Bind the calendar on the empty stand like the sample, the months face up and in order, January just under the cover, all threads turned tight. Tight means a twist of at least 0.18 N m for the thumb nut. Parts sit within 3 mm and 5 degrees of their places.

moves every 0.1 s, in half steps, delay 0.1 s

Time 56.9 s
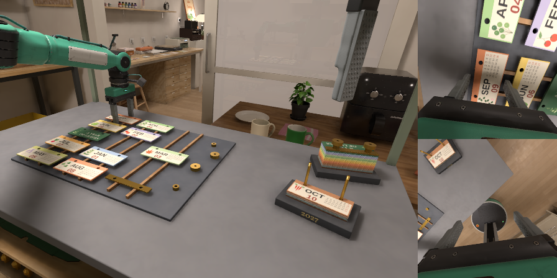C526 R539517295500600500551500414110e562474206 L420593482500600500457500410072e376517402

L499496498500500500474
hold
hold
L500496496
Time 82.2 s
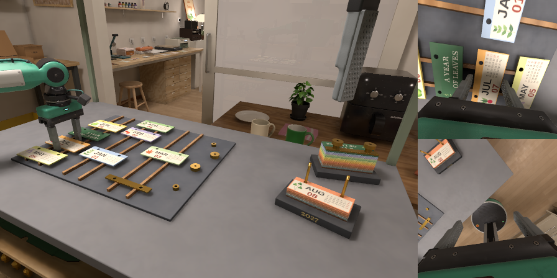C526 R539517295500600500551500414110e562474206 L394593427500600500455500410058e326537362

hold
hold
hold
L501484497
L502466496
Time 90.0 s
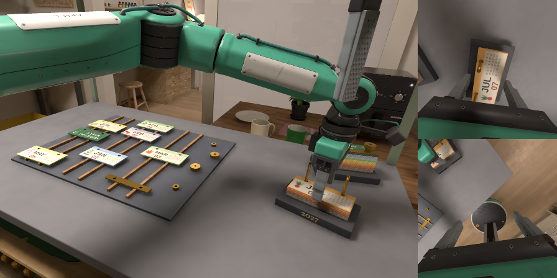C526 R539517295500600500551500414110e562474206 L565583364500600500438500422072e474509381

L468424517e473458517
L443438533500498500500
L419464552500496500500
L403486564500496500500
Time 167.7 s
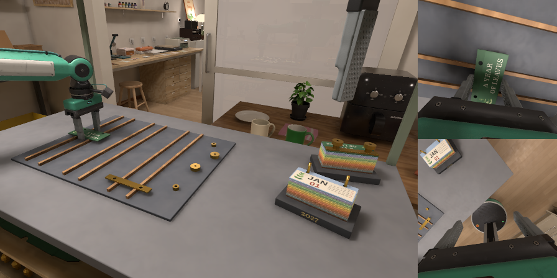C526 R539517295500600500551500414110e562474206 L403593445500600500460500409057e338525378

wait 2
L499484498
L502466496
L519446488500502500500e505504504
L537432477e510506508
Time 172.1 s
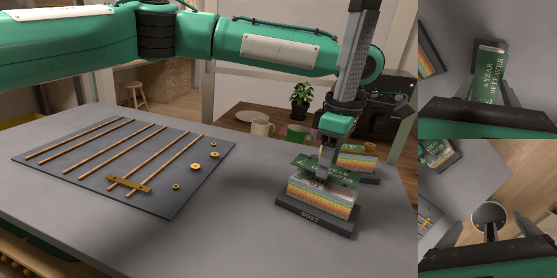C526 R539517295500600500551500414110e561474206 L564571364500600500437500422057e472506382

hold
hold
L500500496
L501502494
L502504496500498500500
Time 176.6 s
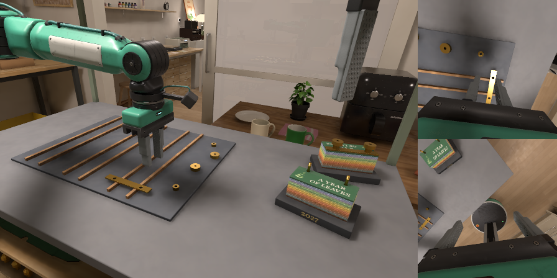C526 R539517295500600500551500414110e561474206 L468577376501600500455500411031e381512403

L430538505501496502500
L455526504
L475514501
hold
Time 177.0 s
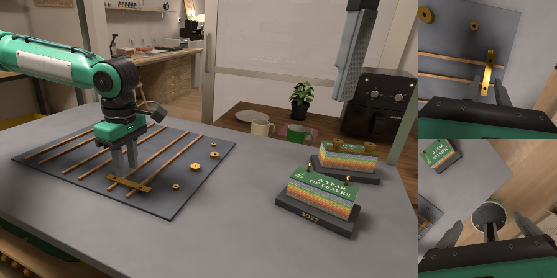C526 R539517295500600500551500414110e561474206 L454584377500600500457500410031e364517397

L499498498500498500500
hold
hold
hold
hold
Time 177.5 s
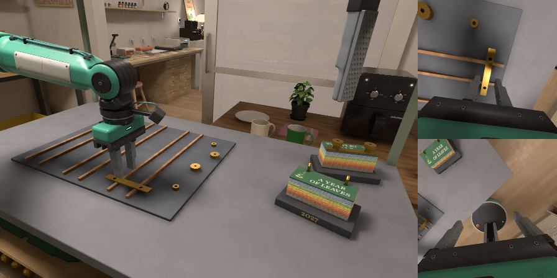C526 R539517295500600500551500414110e561474206 L454585377500600500458500409031e363517396

L501498494
hold
hold
hold
L500508500
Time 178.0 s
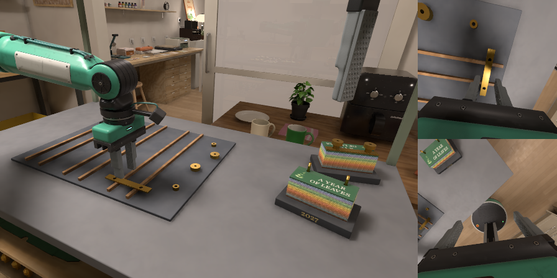C526 R539517295500600500551500414110e561474206 L454585377500600500458500409031e363517397

L500518500
L502528499
L502534499
L501528497
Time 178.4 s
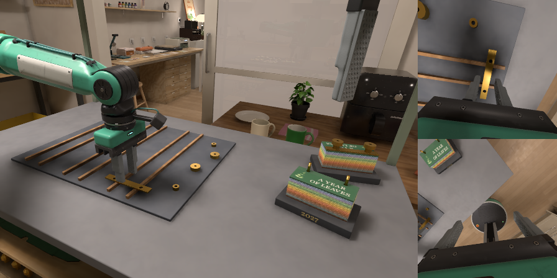C526 R539517295500600500551500414110e561474206 L454589377500600500458500409031e364518397

L499514498
L499504498
hold
hold
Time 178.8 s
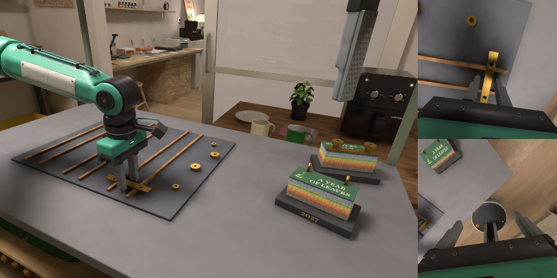C526 R539517295500600500551500414110e561474206 L454593378500600500458500409031e365518397

L501498497500500500476
hold
hold
hold
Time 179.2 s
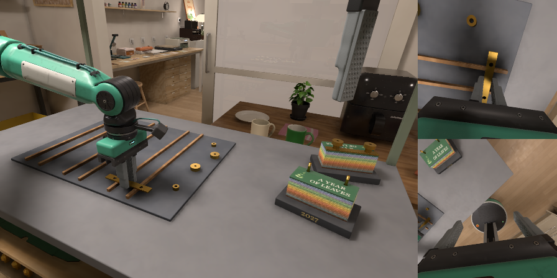C526 R539517295500600500551500414110e561474206 L454593378500600500458500409017e365518398

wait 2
L499486498
L501470497
L514450496500502500500
L532436494e534482514
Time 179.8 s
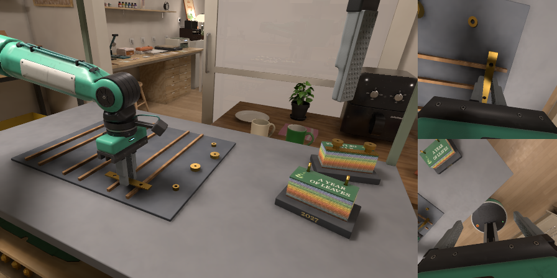C526 R539517295500600500551500414110e561474206 L454590378500600500458500409016e365518397

Re500496504 L563432492500504500500e571470527
L588436490500506500500e602462531
L601442489501506502500
L606448486500506500500
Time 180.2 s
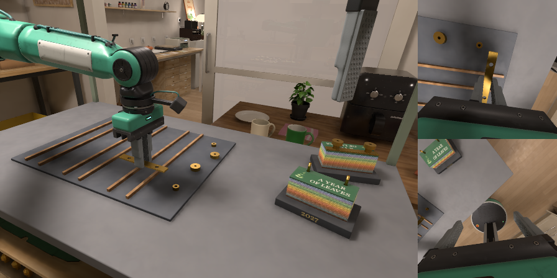C526 R539517295500600500551500414110e561474206 L467577377500600500455500411016e378512402

L611458486502506499500
L614468486502506499500
L615478485499508498500
L618488486499508498500e620480489
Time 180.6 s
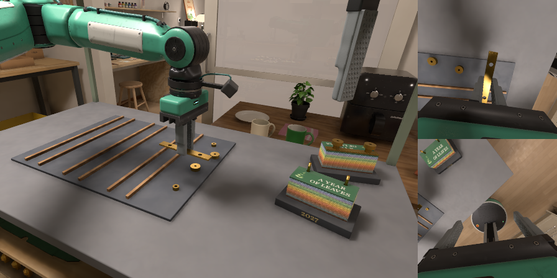C526 R539517295500600500551500414110e561474206 L492568375499600500451500413016e405505406

L619494487502508499500e622482481
L618496486502506499500e616490475
L616498487501506497500e612496468
L618498489501508497500
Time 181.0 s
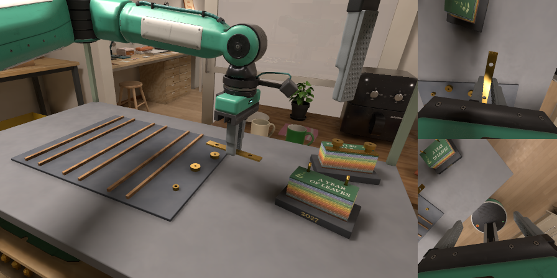C526 R539517295500600500551500414110e561474206 L519566372499600500446499416016e431501402

L618498489501508497500
L618500489501508497500
L616500490502506499500e604510440
L609500489502506499500e603512434
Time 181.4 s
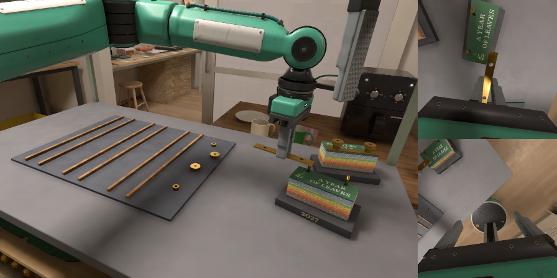C526 R539517295500600500551500414110e561474206 L545566370500600499441499419016e455502393

L589504492501506497500e579514442
L562514494501504497500
L533518501
L511518503
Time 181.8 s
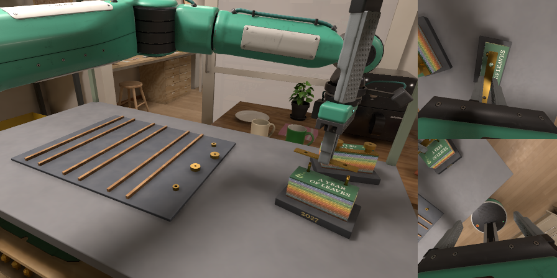C526 R539517295500600500551500414110e561474206 L565568368500600500438499422016e473504381

L501514502
L498506501
hold
L497498499
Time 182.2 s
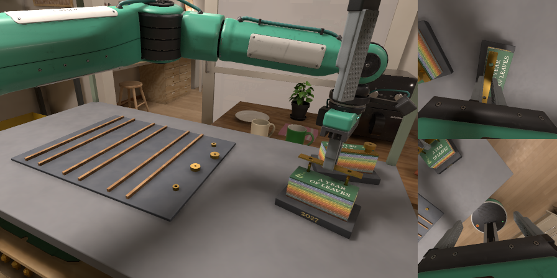C526 R539517295500600500551500414110e561474206 L567571368500600500438500422016e474507380

hold
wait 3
L496498500
hold
hold
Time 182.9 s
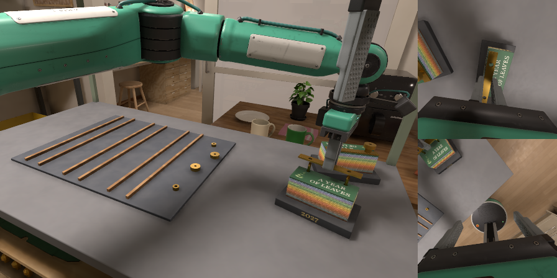C526 R539517295500600500551500414110e561474206 L567571368500600500438500422016e474507380

hold
L499498498
L502500496
L502504496
L501506497
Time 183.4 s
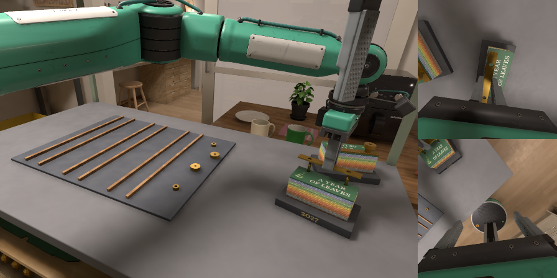C526 R539517295500600500551500414110e561474206 L567571368500600500438500422016e474507380

L499508498
L499508498
L499508498
L496508498
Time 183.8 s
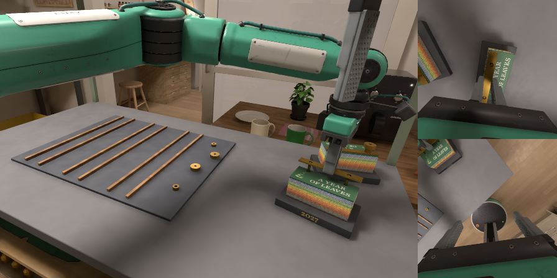C526 R539517295500600500551500414110e561474206 L568574368500600500438500422016e475508380

L496508498
L497508499
L499508498
L499508498
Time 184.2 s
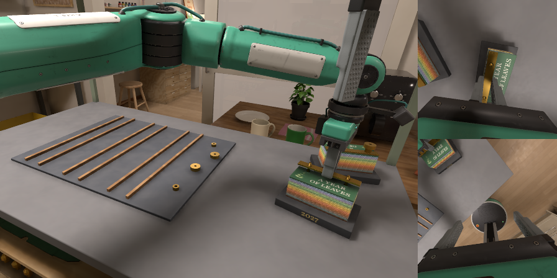C526 R539517295500600500551500414110e561474206 L568576368500600500438500422016e475509380

L497506499
L497504499
hold
hold
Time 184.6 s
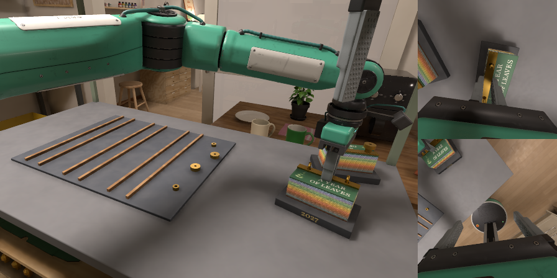C526 R539517295500600500551500414110e561474206 L568578368500600500438500422016e475510380

hold
L497498499500500500515
hold
hold
hold
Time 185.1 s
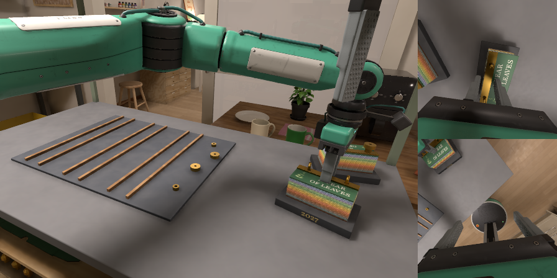C526 R539517295500600500551500414110e561474206 L568578368500600500438500422030e475511380

L496492498
L496478498
L486460500e495476503
L466444502
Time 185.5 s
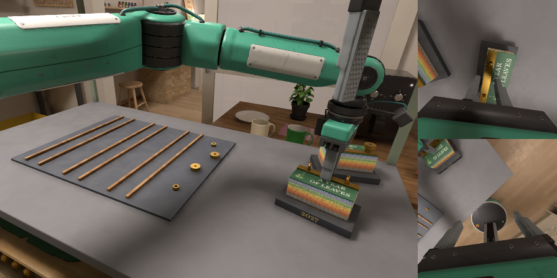C526 R539517295500600500551500414110e561474206 L567575368500600500438500422031e475510380

L436448507
L403468511
L382486514e407486562
L373496515e398490559
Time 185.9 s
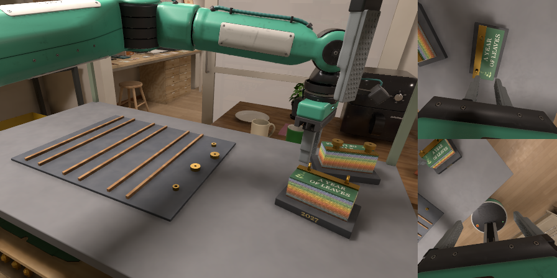C526 R539517295500600500551500414110e561474206 L555567369501600500438501422031e463503389

L370502514e392496553
L371508512
L373516511
L374528512
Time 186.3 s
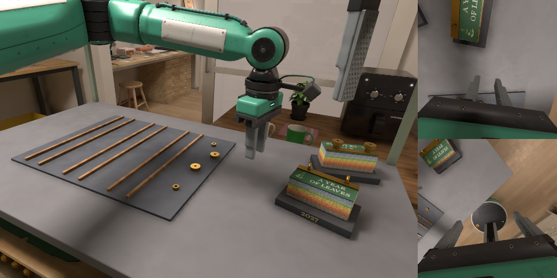C526 R539517295500600500551500414110e561474206 L524567372501600500438501422031e438501401

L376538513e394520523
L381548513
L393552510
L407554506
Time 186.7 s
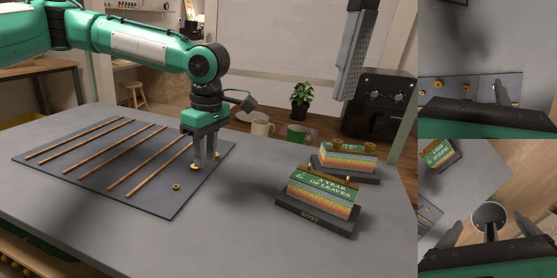C526 R539517295500600500551500414110e561474206 L497577375501600500438500422031e412506406

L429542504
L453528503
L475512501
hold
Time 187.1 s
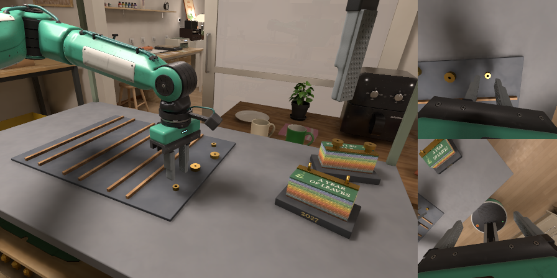C526 R539517295500600500551500414110e561474206 L484585376500600500438500422031e397512406

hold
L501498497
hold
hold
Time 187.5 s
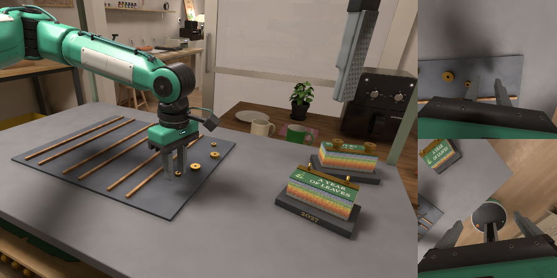C526 R539517295500600500551500414110e561474206 L483585376500600500438500422031e396512406

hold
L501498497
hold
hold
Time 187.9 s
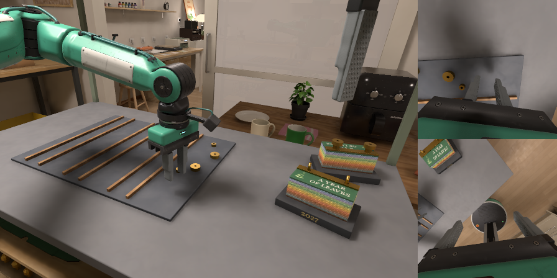C526 R539517295500600500551500414110e561474206 L483585376500600500438500422031e396512406

hold
L499498506
L500498519
L501498539
L501498556
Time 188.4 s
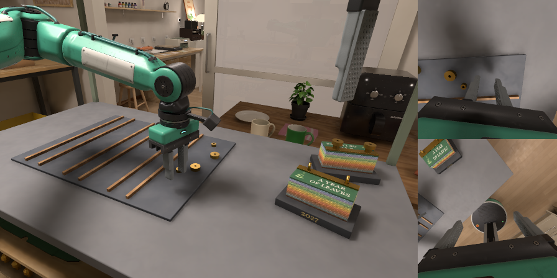C526 R539517295500600500551500414110e561474206 L483586379500600500438500422031e395512406

L499498564e492498498
L499498559e494496499
L500496545e497500499
L500498526
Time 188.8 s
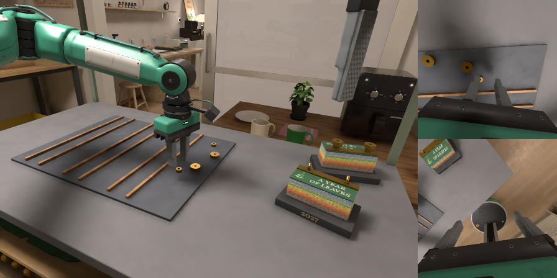C526 R539517295500600500551500414110e561474206 L483586392500600499438499422031e392512405

L499498510
hold
hold
L499508498
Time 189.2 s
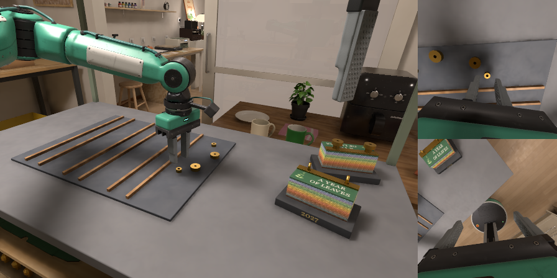C526 R539517295500600500551500414110e561474206 L483586396500600500438500422031e392512405

L499520498
L499532498
L499536498
L499530498
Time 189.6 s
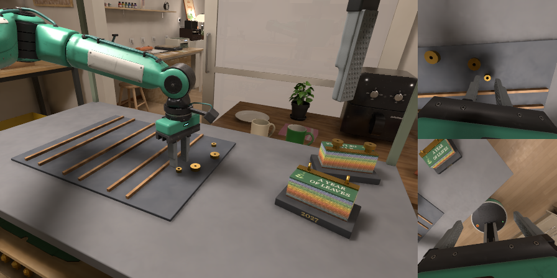C526 R539517295500600500551500414110e561474206 L483589396500600500438500422031e392514406

L499516498
L500504496
hold
L498498497
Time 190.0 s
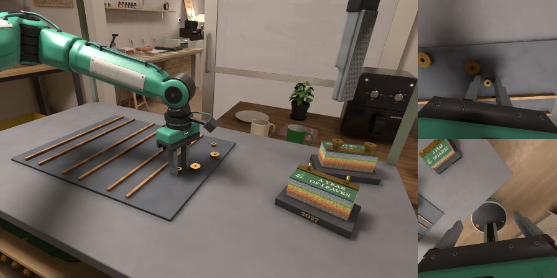C526 R539517295500600500551500414110e561474206 L483595396500600500438500422031e393515406

L499498498500500500476
hold
hold
hold
hold
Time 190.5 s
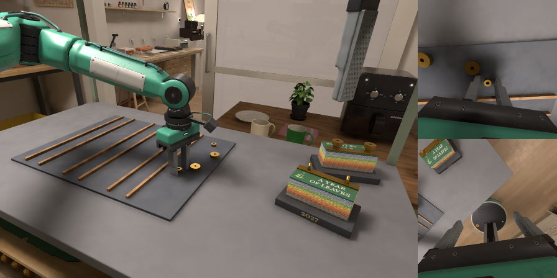C526 R539517295500600500551500414110e561474206 L483595396500600500438500422031e393515406

hold
hold
hold
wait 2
L499484498
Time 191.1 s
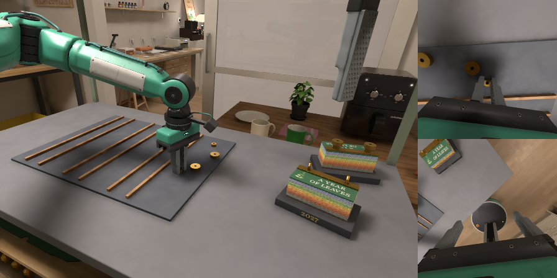C526 R539517295500600500551500414110e561474206 L483595396500600500438500422014e393515406

L502466496
L518444491500502500500e517478501
L540428485501504502500
L569424474501504502500
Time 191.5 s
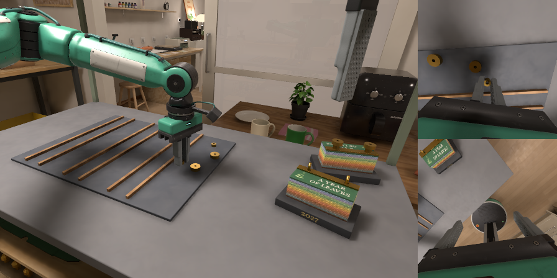C526 R539517295500600500551500414110e561474206 L486586396500600500437500422014e394513406

L592430467500506500500
L606438465500506500500
L611446462502506499500e616466487
L614458460502508499500
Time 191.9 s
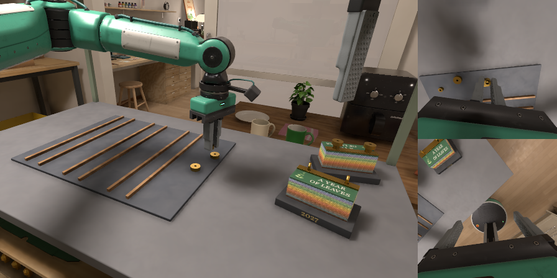C526 R539517295500600500551500414110e561474206 L507572389499600500434499425014e413507406

L616468459501508497500
L619482460499508498500
L621492460500508500500e624498454
L622496458502508499500e623502445
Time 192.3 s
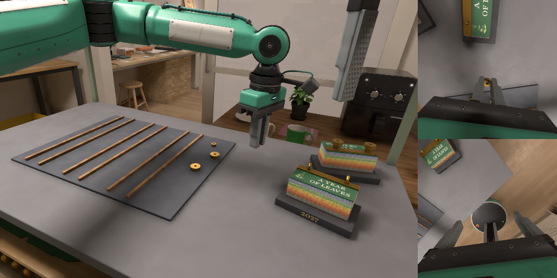C526 R539517295500600500551500414110e561474206 L533566381499600499429499429014e439502400

L616498459501508497500e618506439
L599502467501508497500
L576508474
L545516486501502497500
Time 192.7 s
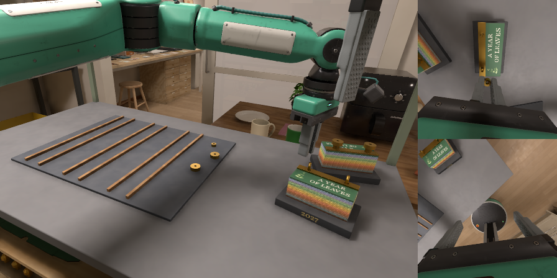C526 R539517295500600500551500414110e561474206 L557567373499600500425499434014e463503388

L518524496
L503516501
hold
hold
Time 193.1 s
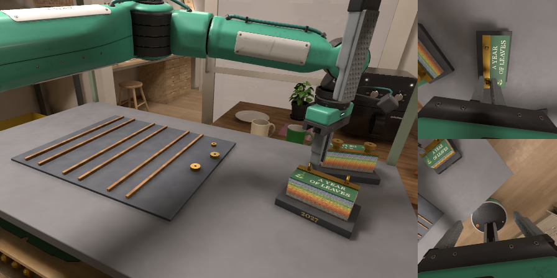C526 R539517295500600500551500414110e561474206 L562570372500600500425500434014e469506384

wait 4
L497498499
hold
L497498499
hold
hold
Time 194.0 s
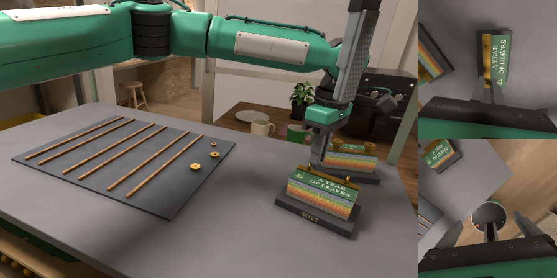C526 R539517295500600500551500414110e561474206 L562571372500600500425500434014e469506385

L496498500
L494498501
L492498503
L491498505
L491500505
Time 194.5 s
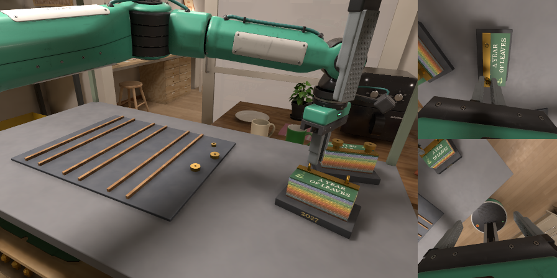C526 R539517295500600500551500414110e561474206 L561571373500600500425500434014e468506385

L493502504
L495506503
L496508500
L497508499
